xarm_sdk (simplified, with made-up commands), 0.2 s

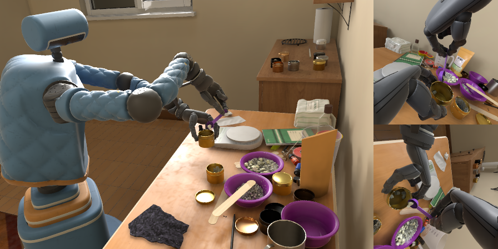R 635 -364 204, 24 -69 -68, 69 61 -38, 0, tips 17 40 123, 24 54 124, 6 53 124, -14 42 56. L 580 -332 105, -19 -81 -55, -97 23 0, 52, tips 17 -10 124, 27 -80 125, 6 -78 124, -14 -43 57. Camera 119 -1286 667, 34 84 -43, 91 -41 -9
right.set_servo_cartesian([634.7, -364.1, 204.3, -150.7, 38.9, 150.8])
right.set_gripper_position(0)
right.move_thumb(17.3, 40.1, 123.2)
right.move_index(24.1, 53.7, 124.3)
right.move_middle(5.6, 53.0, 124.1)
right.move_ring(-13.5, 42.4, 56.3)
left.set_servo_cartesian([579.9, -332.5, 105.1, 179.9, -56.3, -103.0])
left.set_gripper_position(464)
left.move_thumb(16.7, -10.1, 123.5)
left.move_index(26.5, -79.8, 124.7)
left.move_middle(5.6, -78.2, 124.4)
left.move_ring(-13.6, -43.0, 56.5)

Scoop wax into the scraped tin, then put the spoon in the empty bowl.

right.set_servo_cartesian([623.2, -372.6, 204.0, -166.7, 43.4, 140.2])
right.move_thumb(19.8, 56.8, 116.4)
right.move_index(23.1, 42.9, 120.3)
right.move_middle(5.6, 46.9, 120.9)
right.move_ring(-13.4, 42.4, 56.2)
left.set_servo_cartesian([580.1, -332.3, 105.1, 179.9, -56.3, -103.0])
left.set_gripper_position(334)
left.move_thumb(17.8, -24.0, 122.6)
left.move_index(25.6, -70.9, 123.7)
left.move_middle(5.6, -71.4, 123.4)
left.move_ring(-13.5, -43.1, 56.5)
